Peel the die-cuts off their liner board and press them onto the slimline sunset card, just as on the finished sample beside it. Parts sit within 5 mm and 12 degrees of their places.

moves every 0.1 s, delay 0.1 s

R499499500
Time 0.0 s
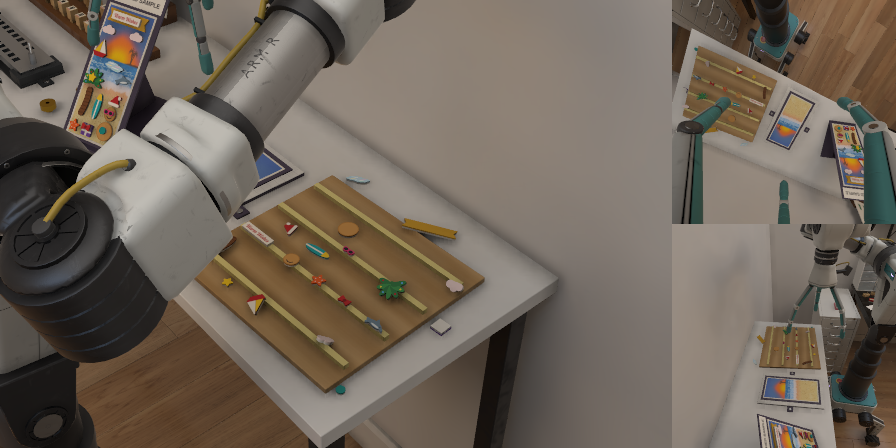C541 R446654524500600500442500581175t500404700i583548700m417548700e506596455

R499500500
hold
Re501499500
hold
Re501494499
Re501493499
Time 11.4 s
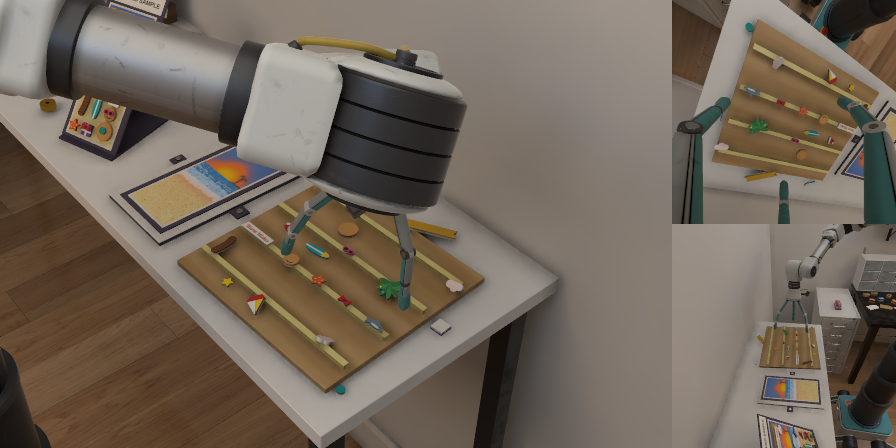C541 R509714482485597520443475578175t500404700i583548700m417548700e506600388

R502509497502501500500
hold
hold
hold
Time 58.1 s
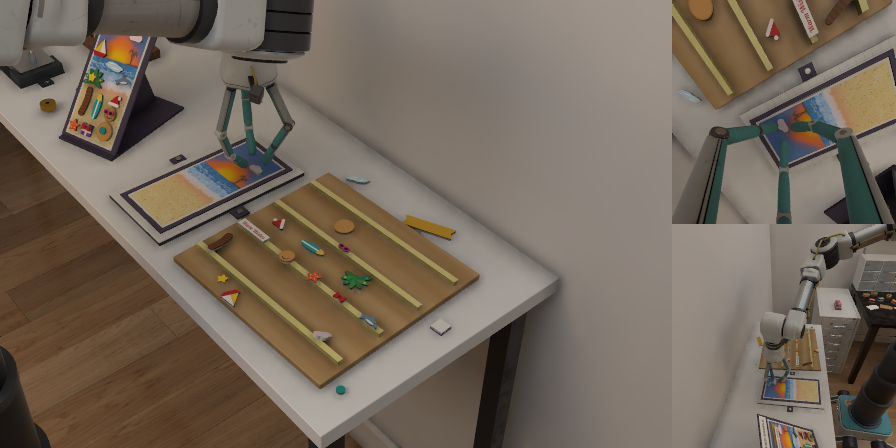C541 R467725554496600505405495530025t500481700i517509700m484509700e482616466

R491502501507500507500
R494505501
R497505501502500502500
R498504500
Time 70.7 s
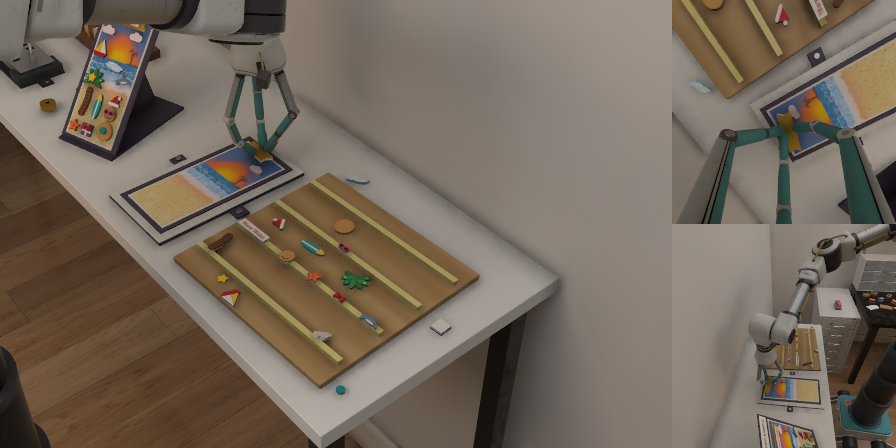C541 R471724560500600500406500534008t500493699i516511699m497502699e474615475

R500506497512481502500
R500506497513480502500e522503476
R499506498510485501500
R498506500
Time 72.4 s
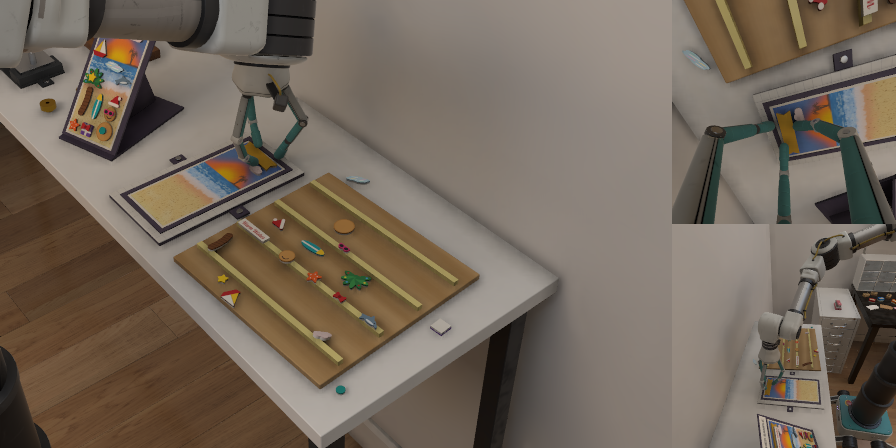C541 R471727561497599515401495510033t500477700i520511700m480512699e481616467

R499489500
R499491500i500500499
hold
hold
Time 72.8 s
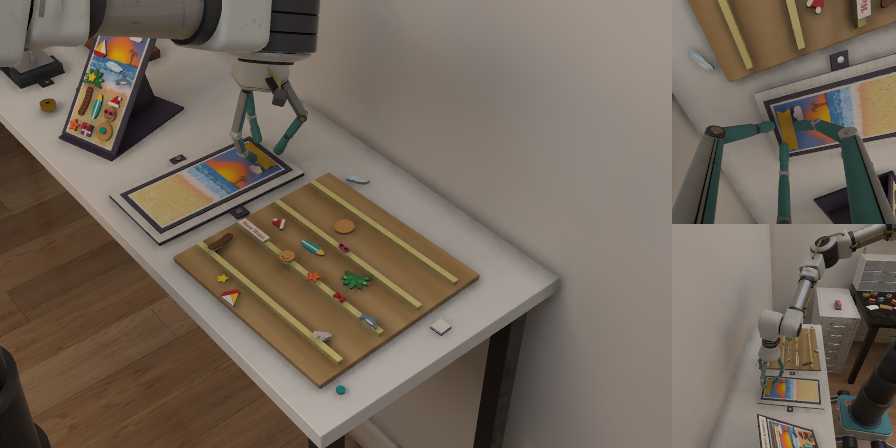C541 R471725561497599515401495510033t500477700i520512699m480512699e482615466

R499498500
hold
hold
R491499503498500503500
R483500506496499506500
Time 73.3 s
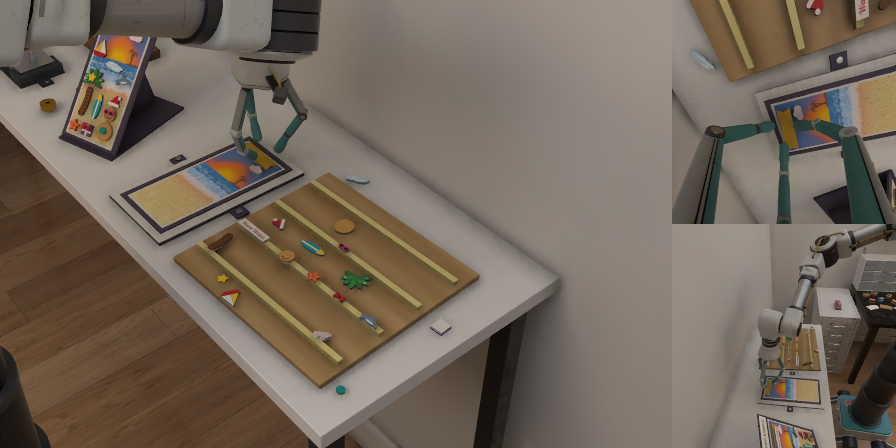C541 R471724561496599514401495510033t500477700i520512699m480512699e482615466

R478500508495499508500
R477501508496499507500
R484502505497500505500
R490504502
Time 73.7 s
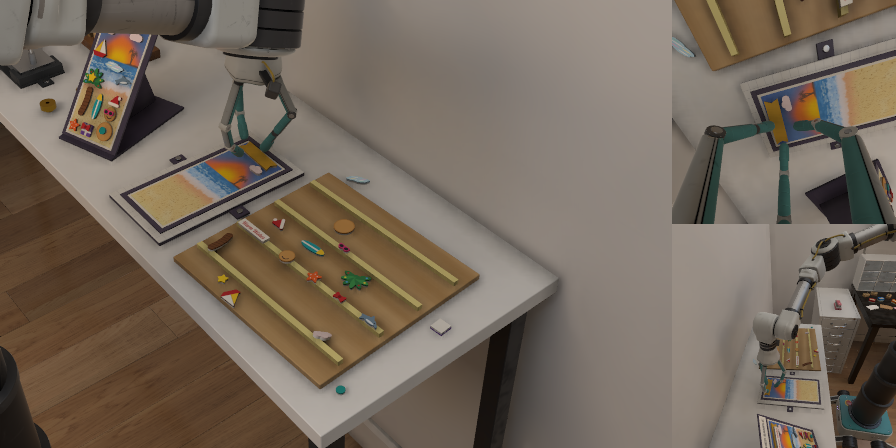C541 R464725563488599510401487510033t500477700i520512699m480512699e477617471

R496505501
R498504500
hold
R499501500
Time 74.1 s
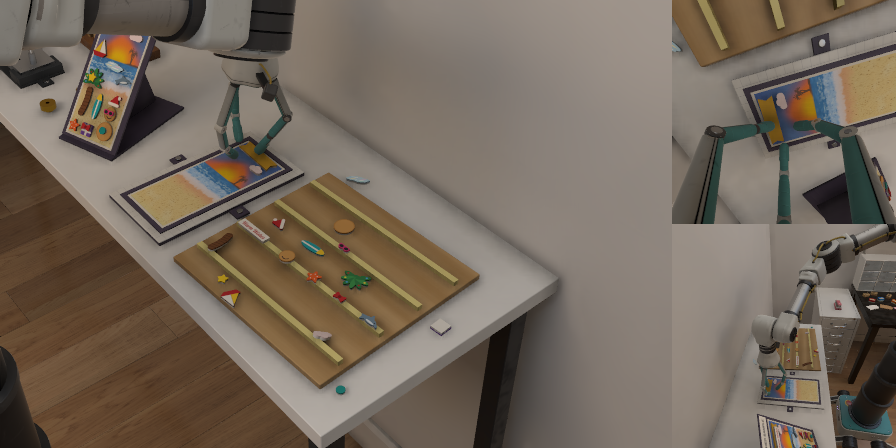C541 R463726563487599509401486510033t500477700i520512699m480512699e476618472

hold
hold
hold
R498500500
hold
R498501500
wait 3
R499499500
R499496501
R501495507t500499501
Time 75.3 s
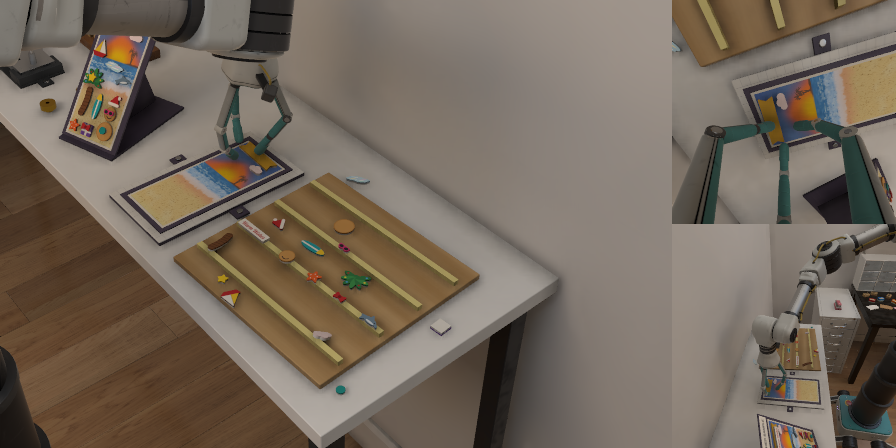C541 R463727563487599509401487510033t500477699i520512699m480512699e476618472

R504496514
R504499514
R501502510
R500503504t500501499
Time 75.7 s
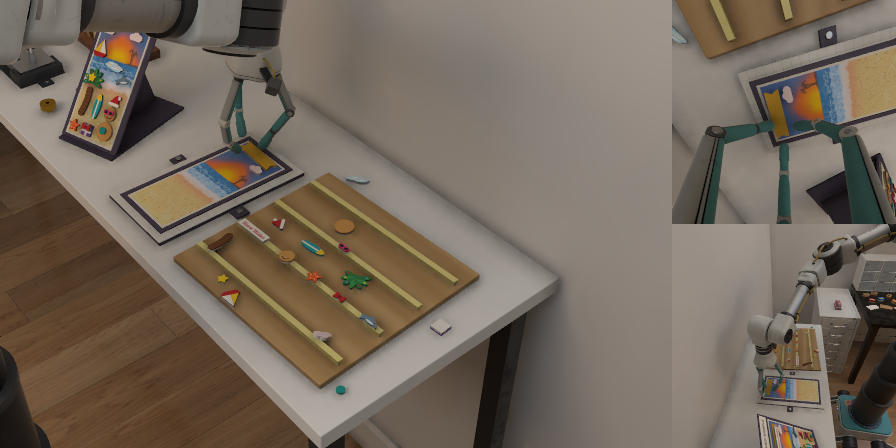C541 R464726567487599509401486510034t500477700i520512699m480512699e472618475

R499503501
R499502499
R498501497
hold
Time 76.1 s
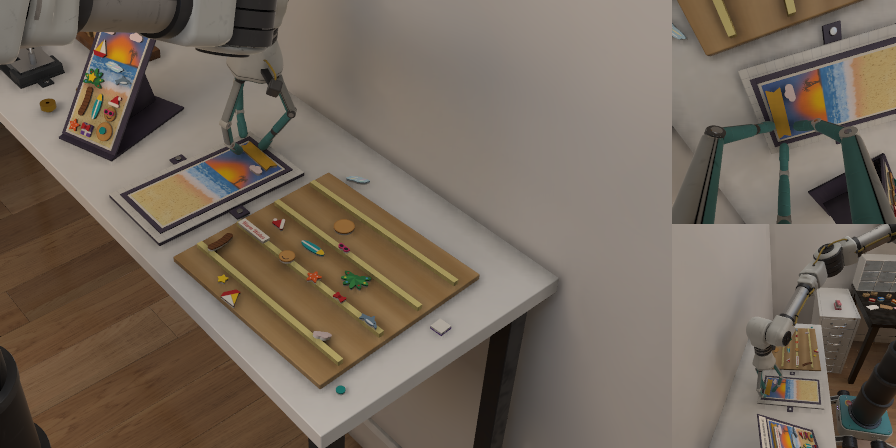C541 R464727567487599509401486510033t500478699i520512699m480512699e471619476

R498499497
hold
R498498499
R499494501
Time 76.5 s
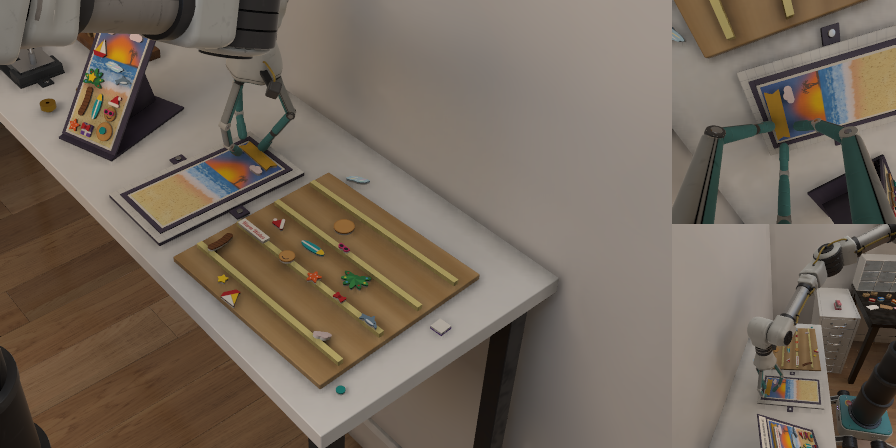C541 R464727566487599509401486510033t500477699i520512699m480512699e472619475

R501489501
R507489495502500497500e515489493
R512492487503500494500e524490483
R515496481504500492500e528491477
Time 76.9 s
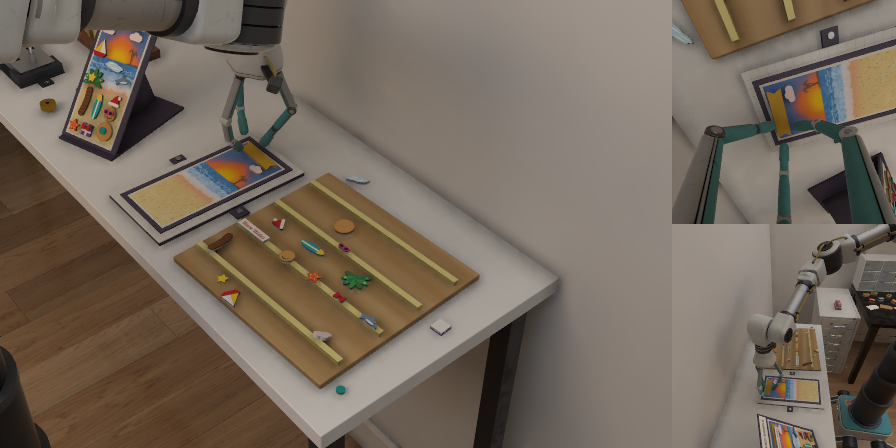C541 R466725566490599511401489510033t500477699i520512699m480512699e476616473

R514498481504501493500
R509498487
R504499493
R500499497501500499500
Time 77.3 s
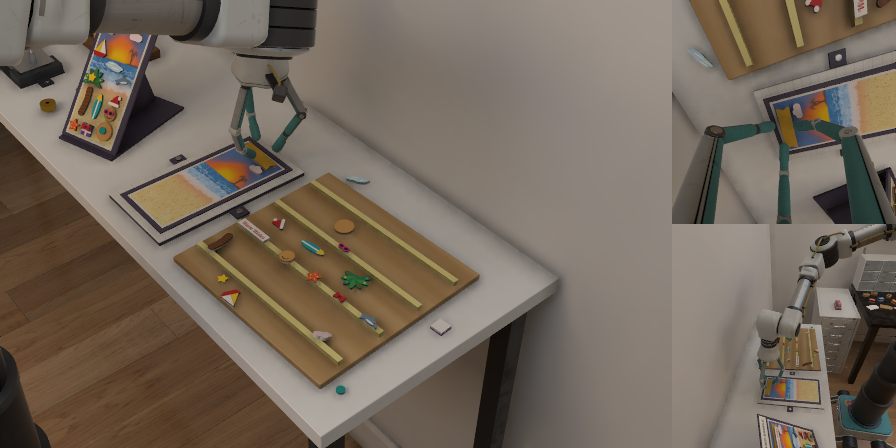C541 R471724561496599514401494511033t500477699i520512699m480512699e482615467

hold
hold
R499499500
R499497496499503500500t500504500i497498500m504498500
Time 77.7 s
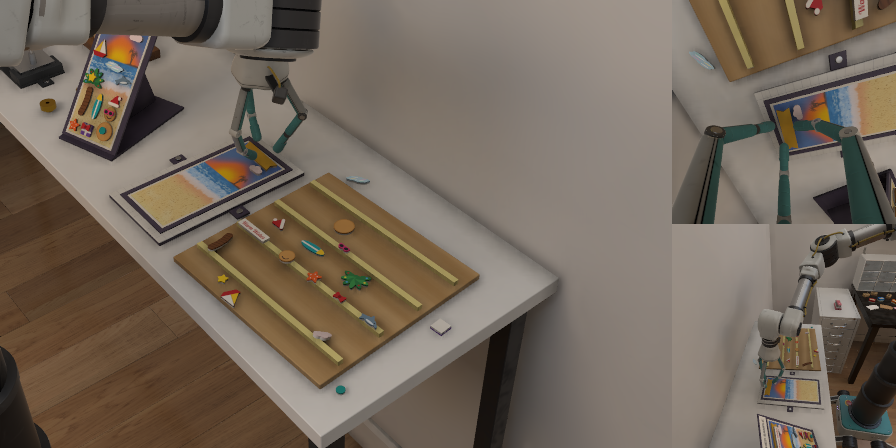C541 R471724561496599515401495510033t500477699i520512699m480512699e483615466

R498494489499509501500
R497491475498520502500t500504500m504498500
R495491457497535504500t500501500m501499500
R493493441495547505500t500505499i494497498m506496498e529502455
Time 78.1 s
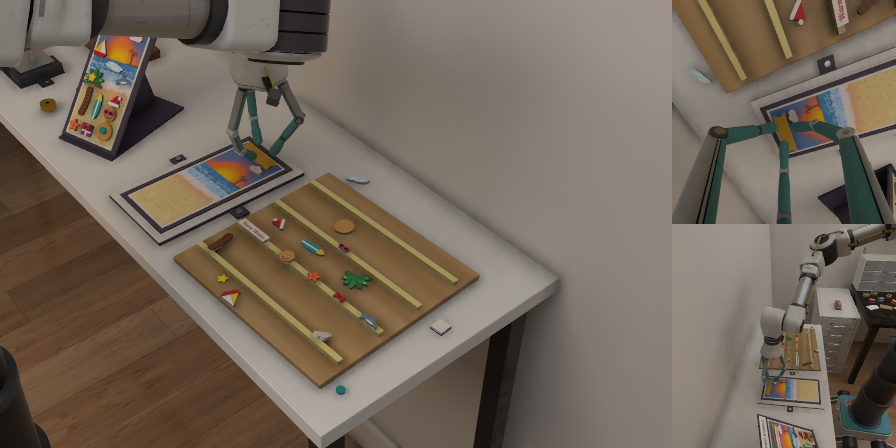C541 R470723554497599513404493528025t500482699i517510699m484510699e487614461

R492495431495555506500t500501500i499500500m501499500e529506446
R491496426494559505500t500502500i498499500m502498500e526509441
R491497425494561505500t500505499i494496499m506496499e521514439
R491498425494562504500t500499501i500500501m498501501e516517438
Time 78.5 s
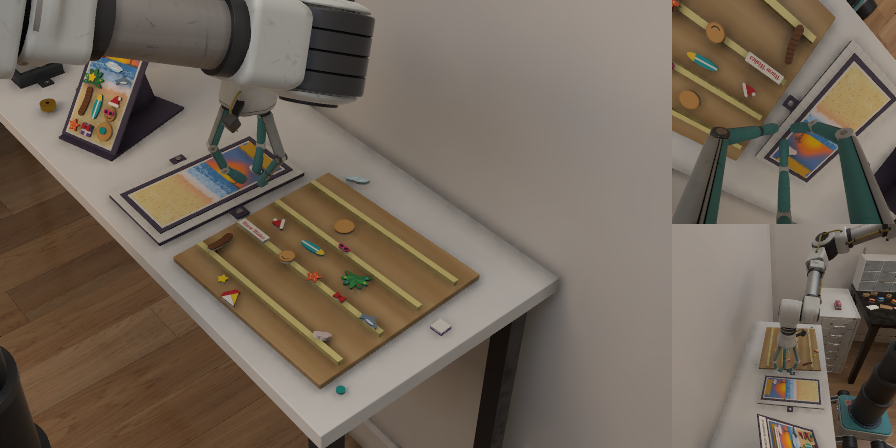C541 R468721531498600509439492579017t500485699i513508698m488507699e496617443

R491499425495562504500m497502501e512518436
R491499425495562503500e508518435
R491500425495562502500e503518434
R491500426495561502500e499517434
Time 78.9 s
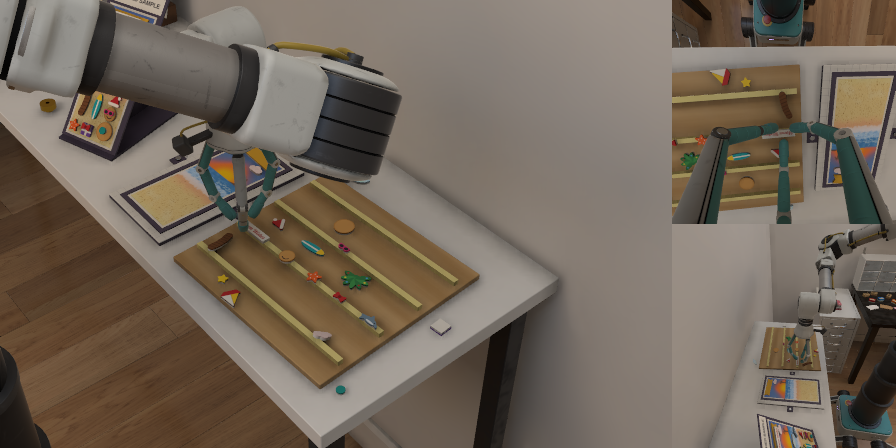C541 R466721507499600505503495600021t500483700i514509699m485508700e499623422

R491501427495560501500e495516434
R493501436496553500500e494513441
R494502451497541500500
R496502469498526500500
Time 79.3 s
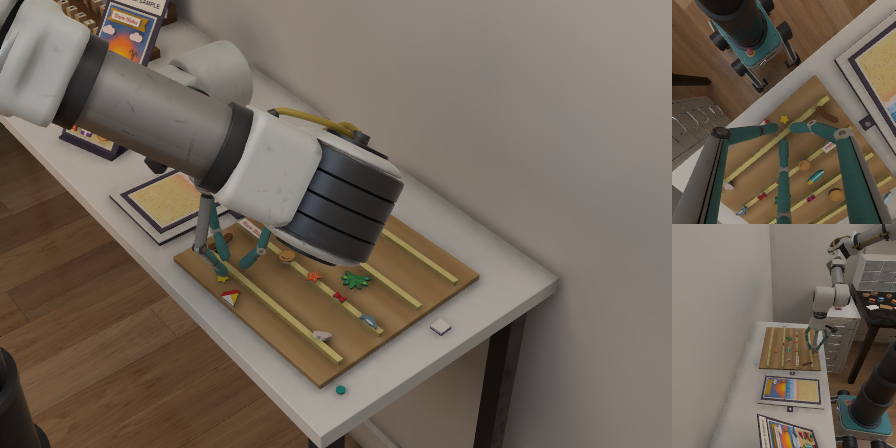C541 R464722485500600501559499581021t500483700i514509699m485508700e497628403

R497502484498514500500
hold
hold
hold
